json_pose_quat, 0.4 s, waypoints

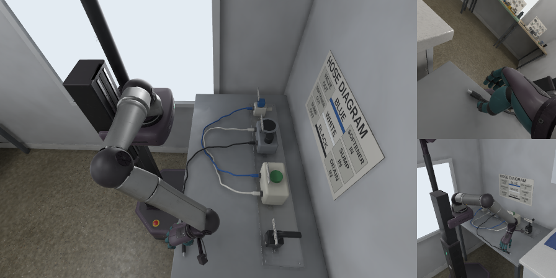R 217 -424 51, 0 -1 -100, -99 -14 1, 46, tips 15 16 125, 21 77 126, 4 77 125, -13 77 122, -28 79 109. Base. Camera 364 -591 975, -6 60 -80, 100 5 -4
{"arm": {"position": [0.217, -0.424, 0.051], "rotation": [0.007, 0.755, -0.656, 0.003], "gripper": 0.046, "thumb": [0.015, 0.016, 0.125], "index": [0.021, 0.077, 0.126], "middle": [0.004, 0.077, 0.125], "ring": [-0.013, 0.077, 0.122], "little": [-0.028, 0.079, 0.109]}, "base": [0.000, 0.000, 0.000]}

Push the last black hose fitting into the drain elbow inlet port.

{"arm": {"position": [0.219, -0.425, 0.016], "gripper": 0.031, "thumb": [0.015, 0.022, 0.125], "index": [0.021, 0.068, 0.126], "middle": [0.004, 0.069, 0.125], "ring": [-0.013, 0.069, 0.122], "little": [-0.027, 0.071, 0.109]}}
